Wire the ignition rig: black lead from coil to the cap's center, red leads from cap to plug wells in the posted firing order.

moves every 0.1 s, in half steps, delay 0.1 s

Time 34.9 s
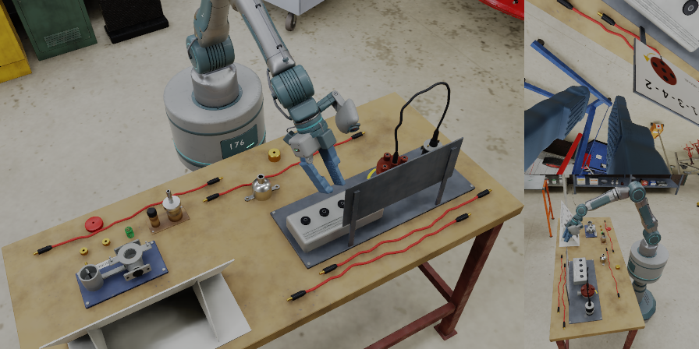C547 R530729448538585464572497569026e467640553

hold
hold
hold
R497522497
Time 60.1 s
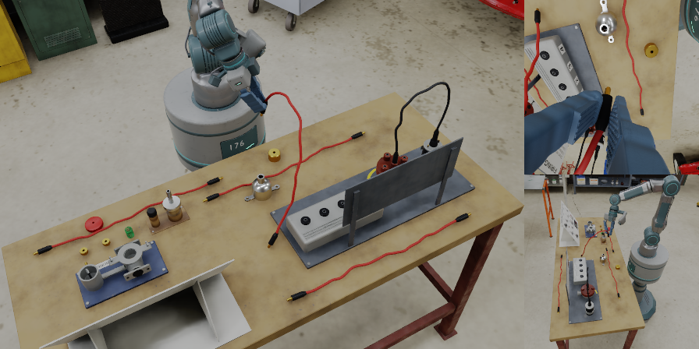C547 R490724517538593502501497600012e444628603

R615498481497476482500
R615500481497478482500
R613504482498480484500
R613508482498482484500
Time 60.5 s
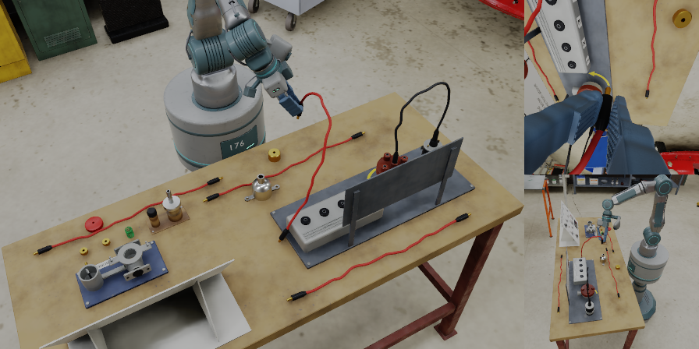C547 R513725513547588507485500599012e448628590

R613512482499484484500
R613518482499486484500
R611524481500486485500
R607530482501488487500
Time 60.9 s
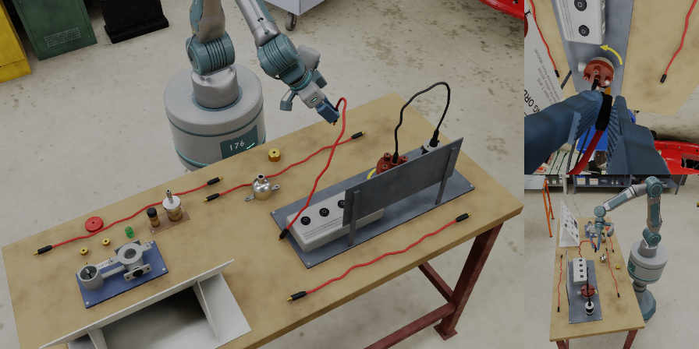C547 R536728509554583513474502597012e457631576

R603542483501490489500
R598554486502492491500
R588568487504492493500
R578578490505494496500
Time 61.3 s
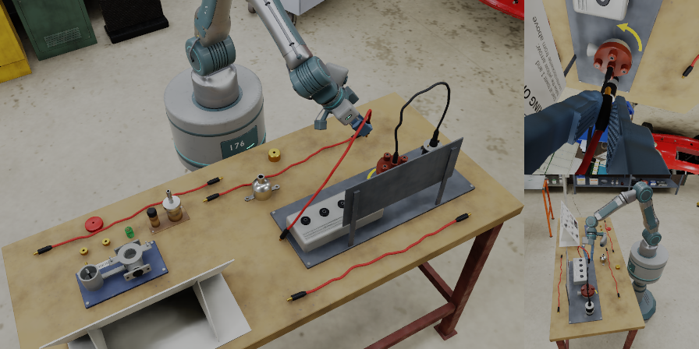C547 R557738505558580518468502595012e469637563

R573584492506494498500
R572584496506494500500
R572584504504492501500
R572578513502490501500
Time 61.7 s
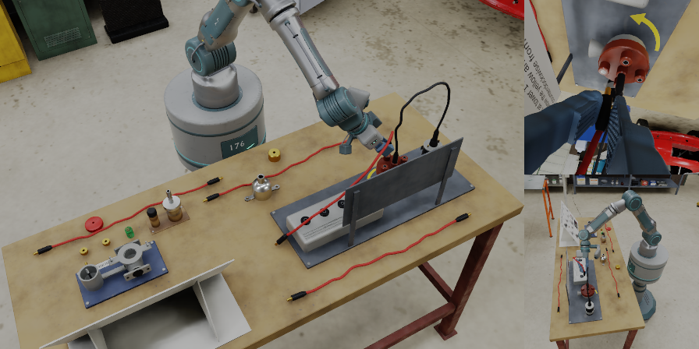C547 R571756503557579525463497593012e483648550

R562558520502492499500
R545536520
R522514512
hold
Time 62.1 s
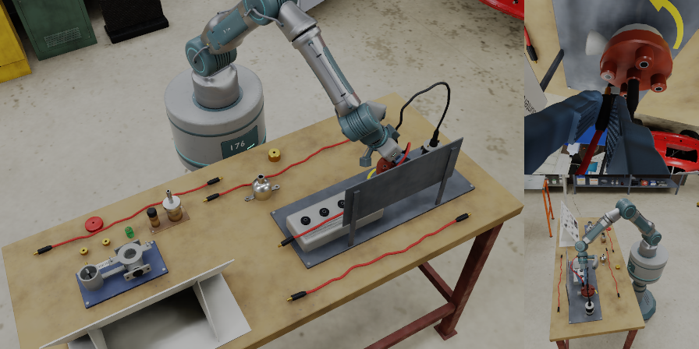C547 R583767506555578528459496591012e494658544

hold
hold
hold
hold
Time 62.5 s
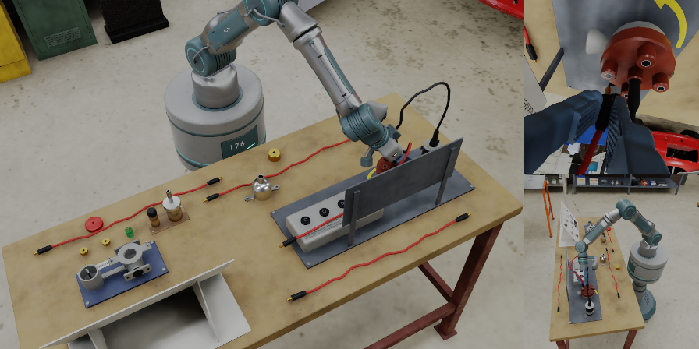C547 R584767506556578528459496591012e495659544

hold
R496498501
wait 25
R494500495
R491506490
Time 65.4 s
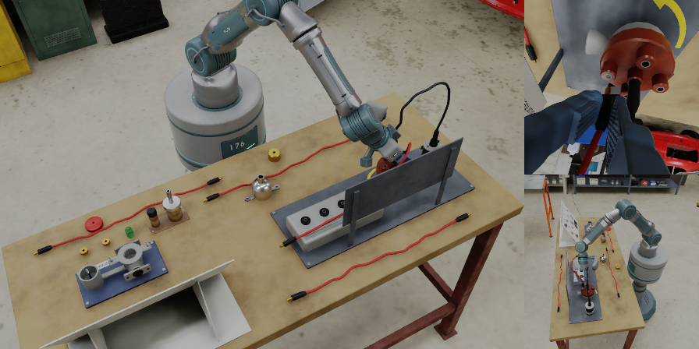C547 R583767506556578528459496591012e495659544

R491512492499500498500
R495514497
R498516501
R498514501
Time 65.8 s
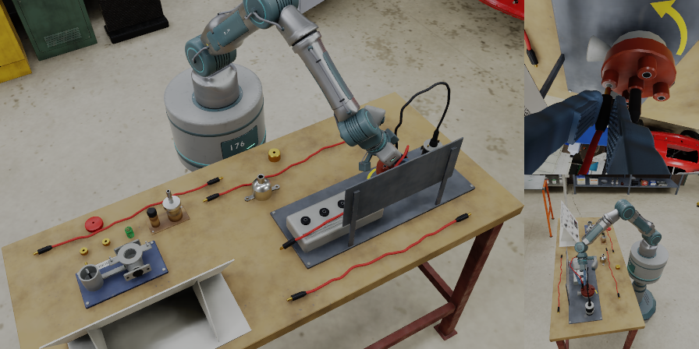C547 R582770505556578528459497591012e495660543

hold
hold
R498500501
hold
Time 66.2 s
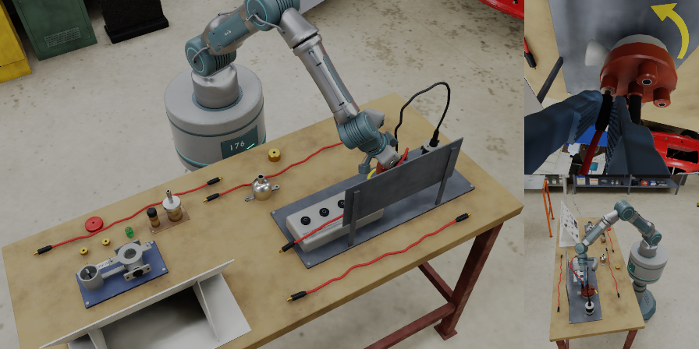C547 R582772505556578528459497591012e496661542

R498502501
R498510501
R498520501
R499526502
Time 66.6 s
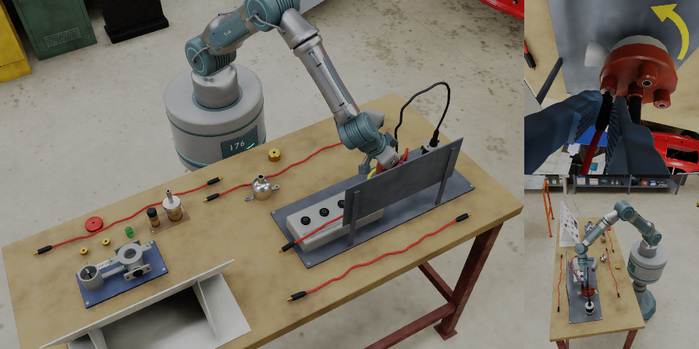C547 R582773505556578528459497591012e496661541

R501530502
R501526502
R501524502
R499514502
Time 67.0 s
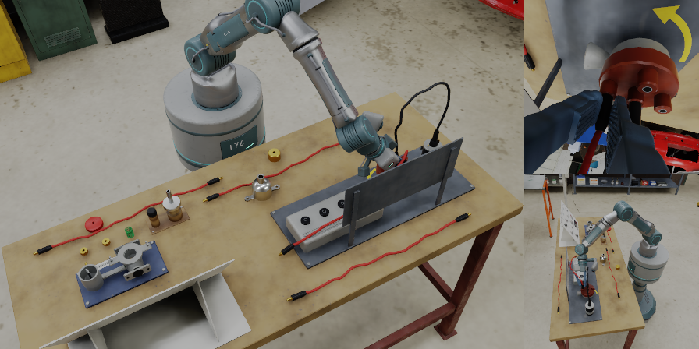C547 R582774505558577528459497591012e496663540

R499506502
R497502503
hold
hold
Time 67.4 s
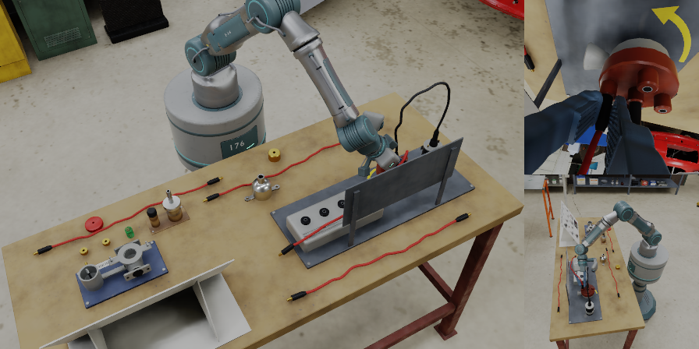C547 R582774505557577528459497591012e496662541

R499498502
R499494502
hold
hold
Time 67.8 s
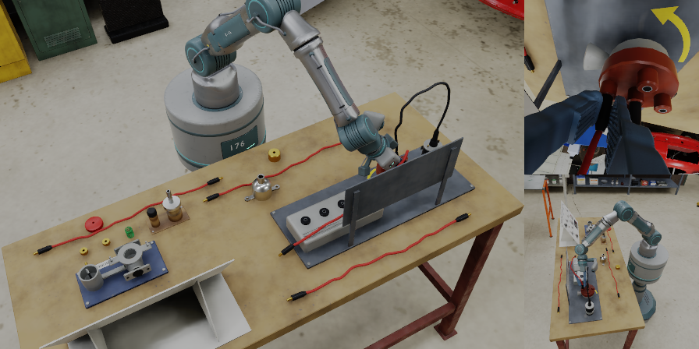C547 R582774505556578528459497591012e496662541

R497494503500500500513
R495494504
hold
hold
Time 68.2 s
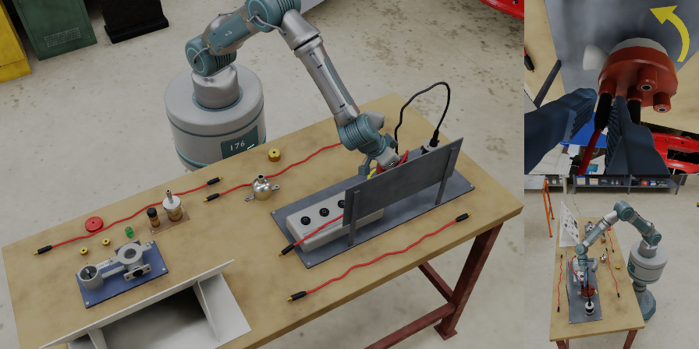C547 R582774505556578528460496591025e496661542

hold
hold
hold
hold
R479482493500500500520
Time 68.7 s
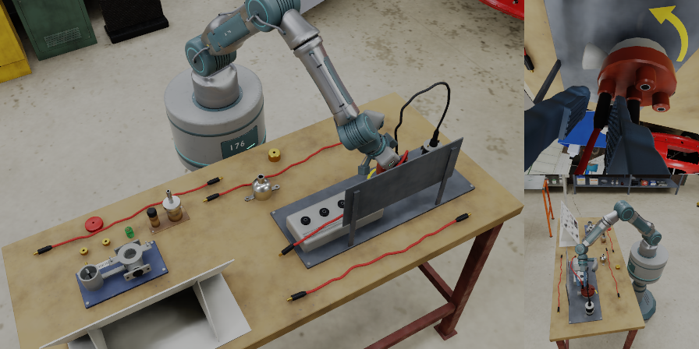C547 R582774505556578528459496591025e496661542

R460464482
R442440471499498502500
R437426468500498506500
R441414467497498511500
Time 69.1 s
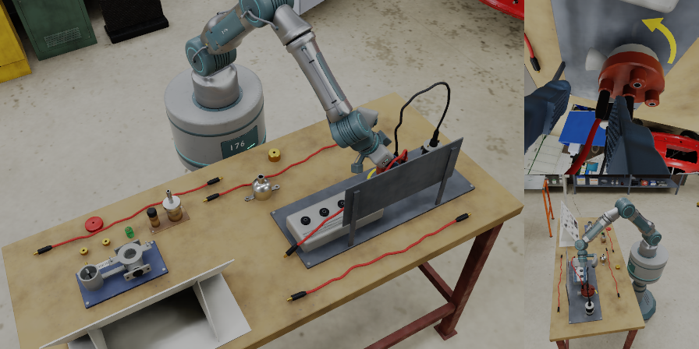C547 R575767502556578528459497591045e491657542

R447410469496496516500
R454404471495496520500
R454406471495496524500
R448410465495494526500
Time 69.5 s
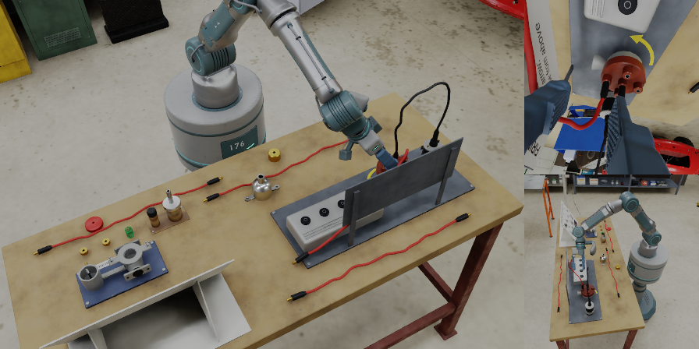C547 R565749495547584527458494590045e483650546

R442418456495494524500
R431432449495494524500
R421446444495494524500
R416462439495496524500
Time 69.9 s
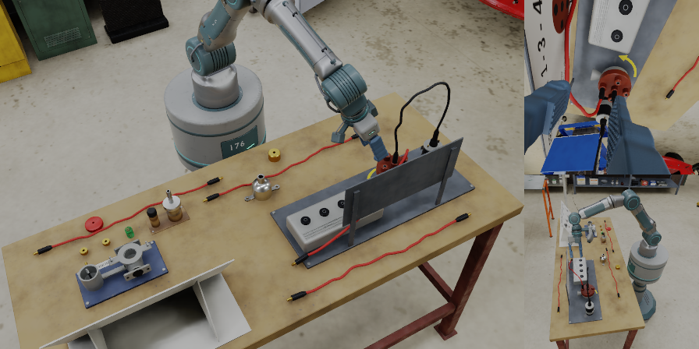C547 R553732486531592525455490589045e480649546

R413476436495496524500
R412488434495494524500
R412500434495494524500
R412512434495494524500
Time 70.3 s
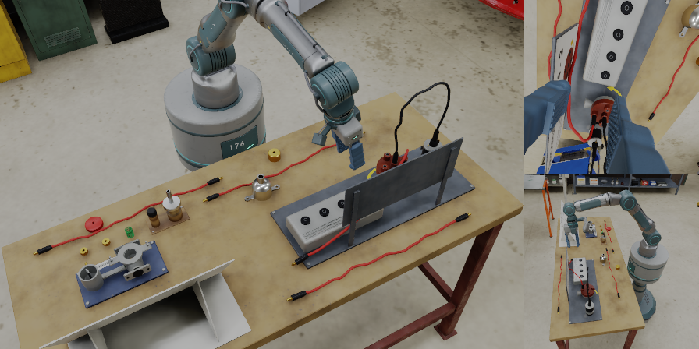C547 R535727473514596523454486588045e478652540

R413524436495494524500
R418542440495494524500
R426556444493494525500
R436570452493494525500
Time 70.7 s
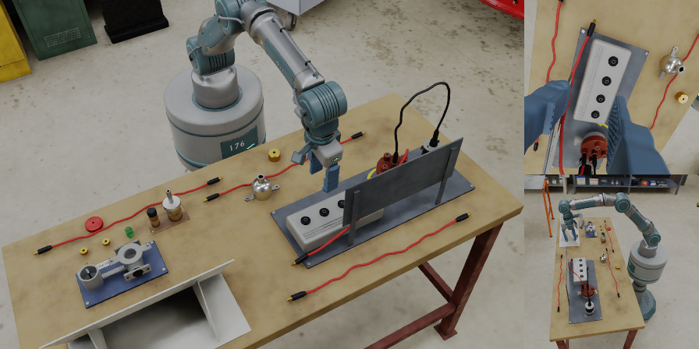C547 R517732459497598520453481586045e477659532

R447582459493494525500
R455592467493494525500
R463598471495496524500
R468600476494496523500
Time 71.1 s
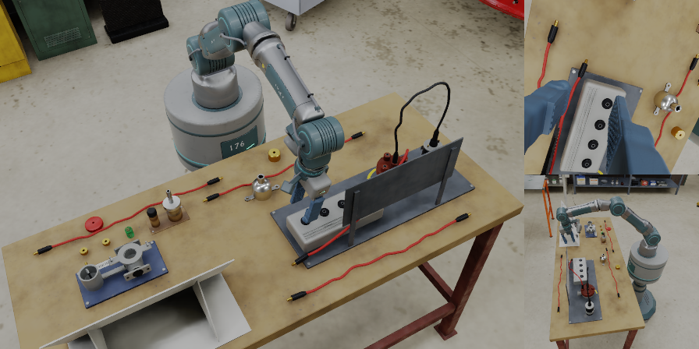C547 R506748450480597516453476585045e479666525

R471600479495496520500
R473598487496496514500
R477598492496496509500
R486578502
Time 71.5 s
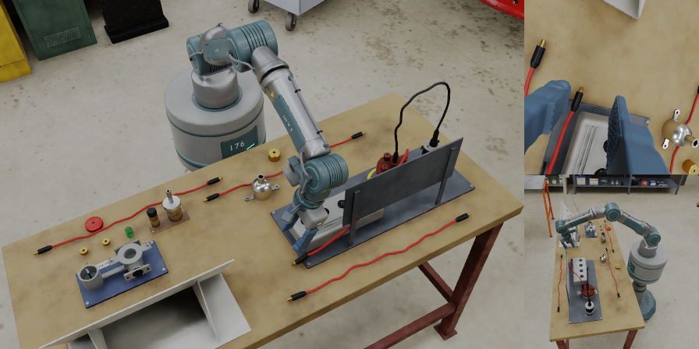C547 R499770445466593513455472585045e482676519

R497554511
R501524512
hold
hold
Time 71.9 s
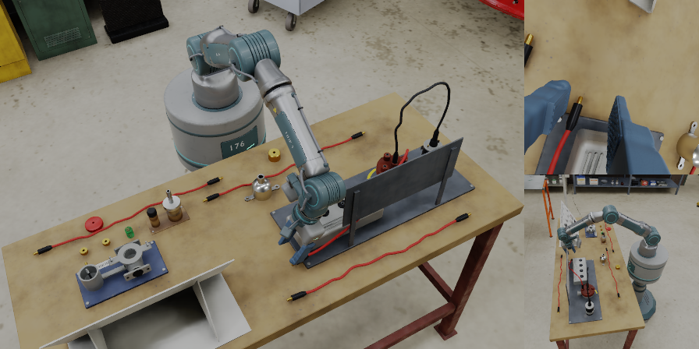C547 R497783446464593512454472584045e484680517

hold
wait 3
R501496504
hold
hold
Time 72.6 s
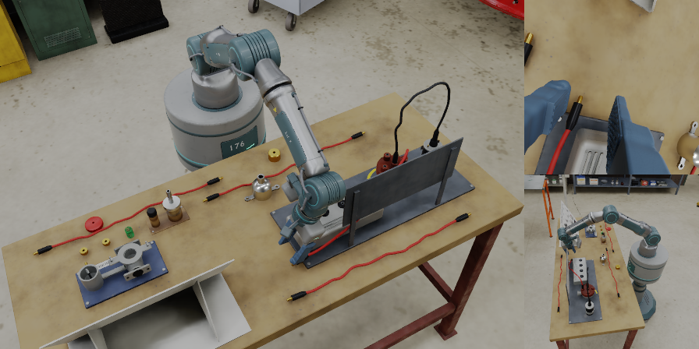C547 R498782447464593512454472584045e484680517

hold
R510498497500500500476
R519502493
R532516487
R537528485499498502500
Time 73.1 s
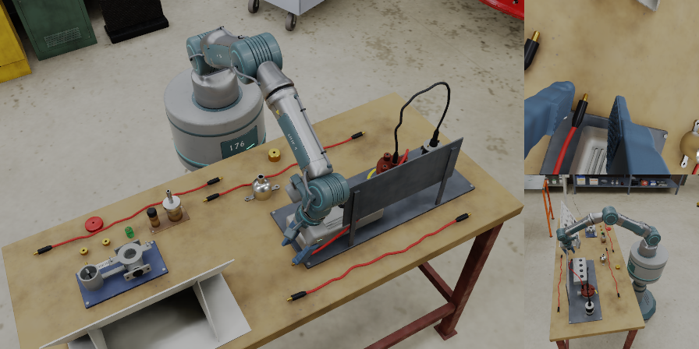C547 R500783445464593512454472584031e485682516

R531536493501498504500
R518536503501498504500
R506536513
R503536518
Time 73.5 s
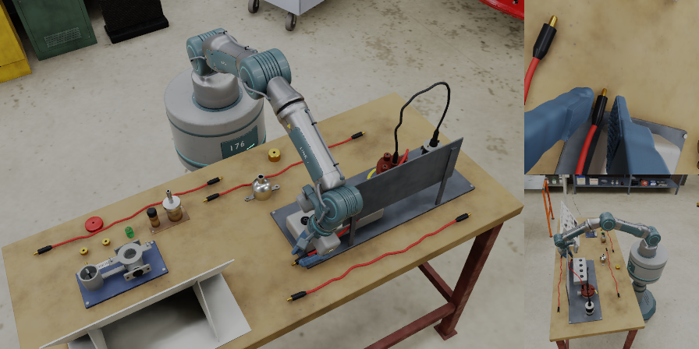C547 R506791444462592512454470583021e489692514

R501530516500500500500
R501520510
R500508506
hold
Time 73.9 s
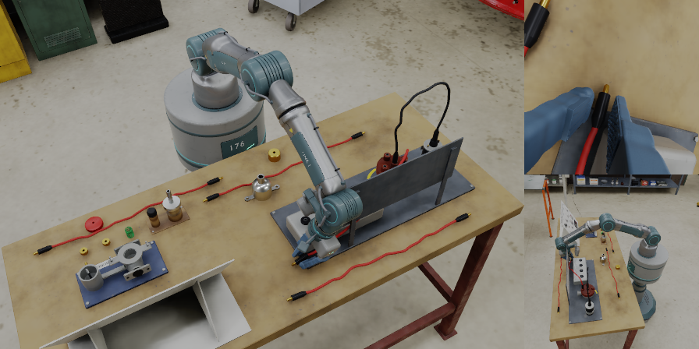C547 R506797446462592512454470583021e491693514

hold
R500498506500500500479
hold
hold
hold
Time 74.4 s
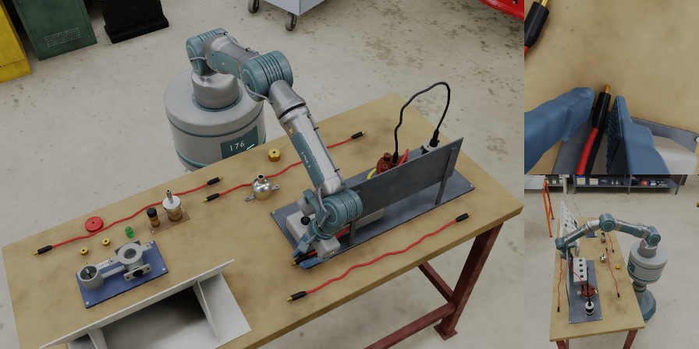C547 R506797446462592512454470584015e491693514

hold
hold
hold
hold
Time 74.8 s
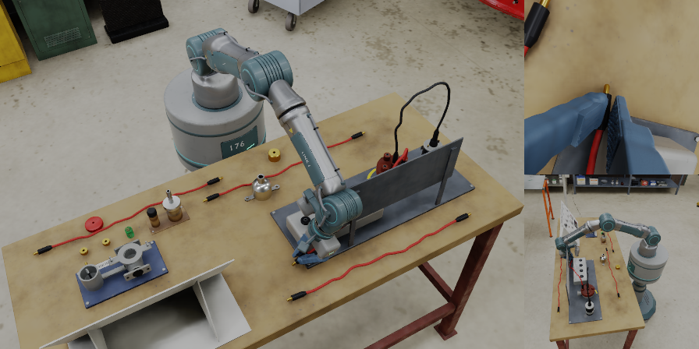C547 R506797446462592512454470584007e491693514

hold
hold
R499496504
R499492502
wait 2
R501496502
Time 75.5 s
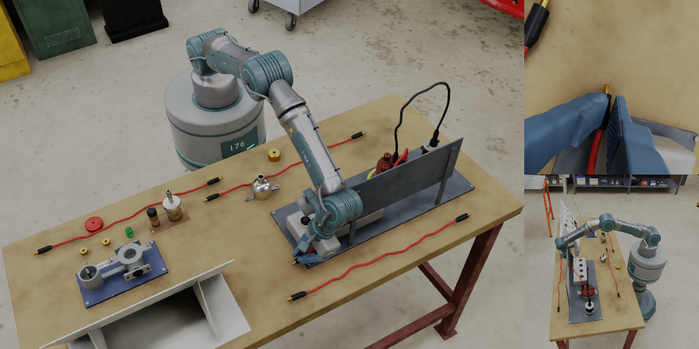C547 R506796446462592512454470583007e490693514

hold
R501496502500500500518
R499496504
R497492505
R497478497
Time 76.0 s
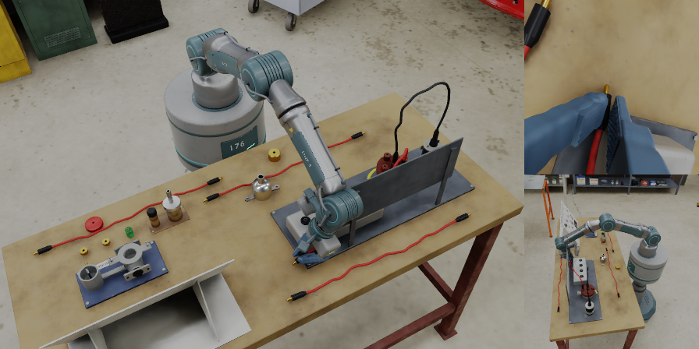C547 R506796446462592512454470583013e491693514

R497460488
R496448480
R496448480
R497466488
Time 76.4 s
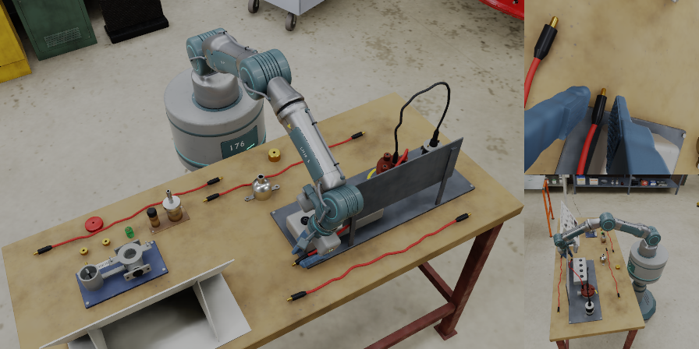C547 R506788443462592512454470583025e490692514

hold
hold
hold
R500514508500500500496
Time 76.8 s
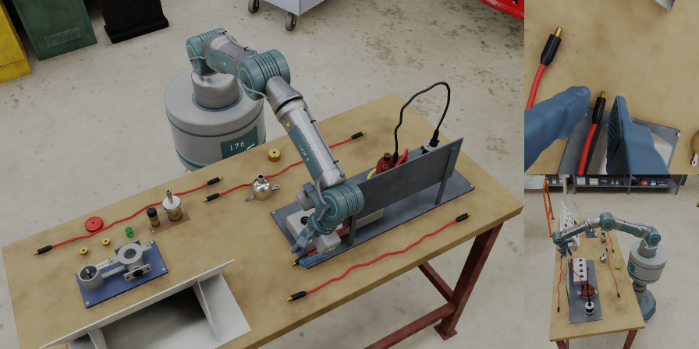C547 R506785441462592512454470583025e489692513

R502530514500498500500
R503540518
R503536518499496498500
R501534516
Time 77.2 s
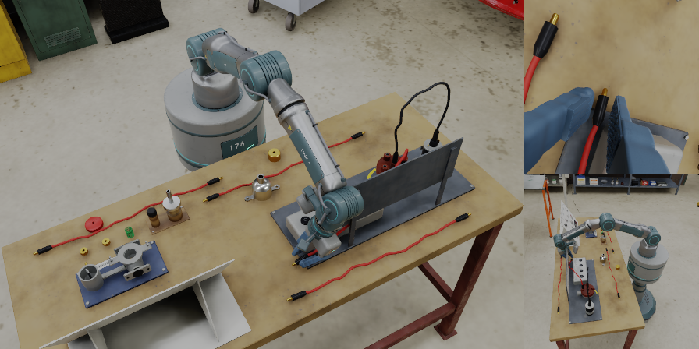C547 R506792444461591512453469583021e490693513

R500528515
R501520512
R500510508
hold
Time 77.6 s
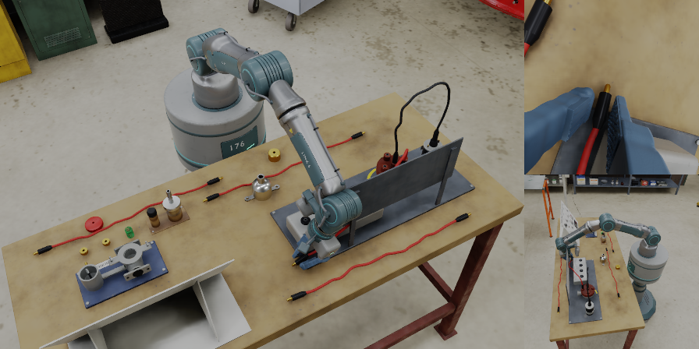C547 R506797446462592511452470582021e490693514

hold
hold
R500500506500500500479
hold
hold
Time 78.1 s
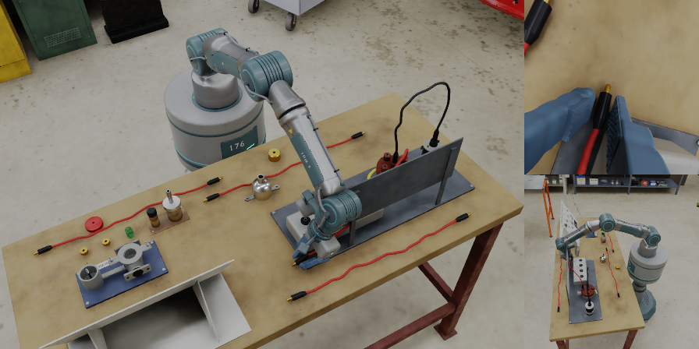C547 R506798446462592512452470582014e490693513

hold
hold
hold
R500474506
R499450511499502498500
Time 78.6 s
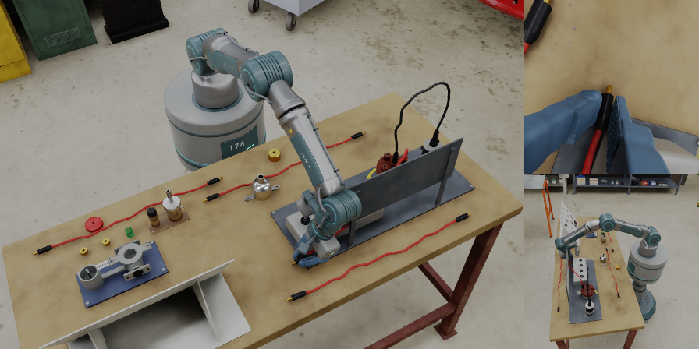C547 R506798446462592512452470582013e490693513

R500432521498510486500
R497434532498518471500
R495446533499526461500
R494466543502528456500
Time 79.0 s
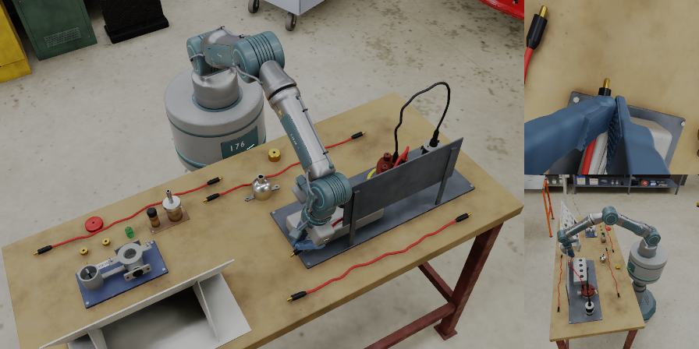C547 R506786449476596513456477587000e486681517

R498476530501524460500
R500486515
R501496504502504493500
hold
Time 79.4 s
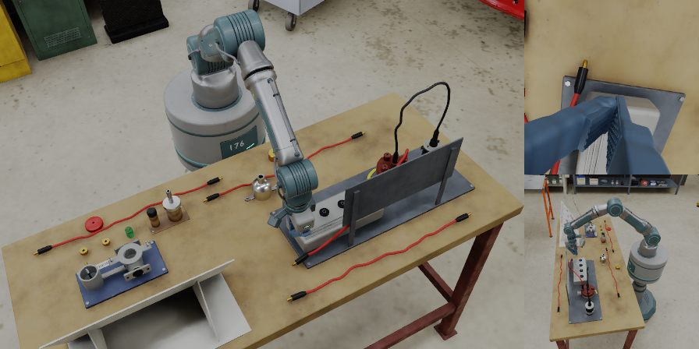C547 R506781454499599515465486592000e476669521

R499498502
hold
R499492502500500500525
R501476502
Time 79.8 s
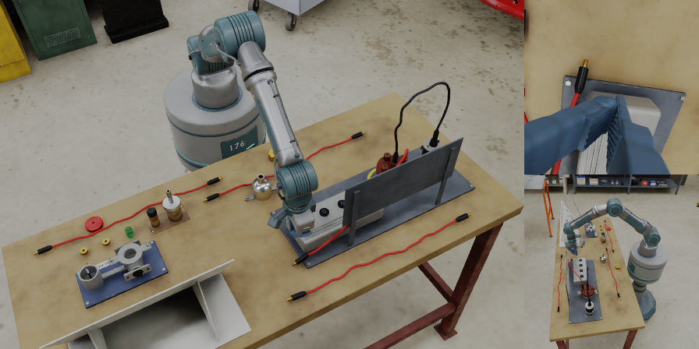C547 R506782454499599516465485592000e476669521

R501458498499498502500
R501454481499492513500
R500464463500484523500
R500490450501478531500
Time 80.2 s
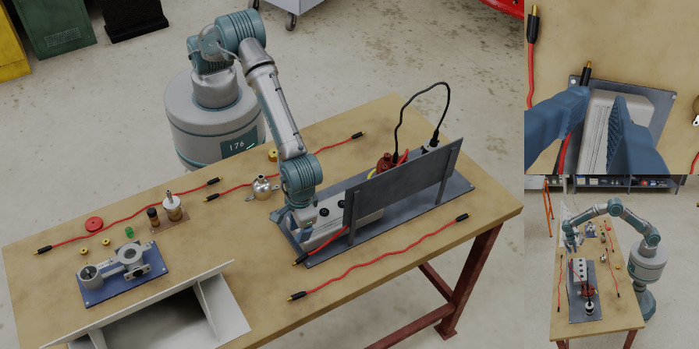C547 R506774451493599515462483591025e476669522

R498512449502476535500
R499532452501478533500
R500542463499482527500
R500542485499488517500
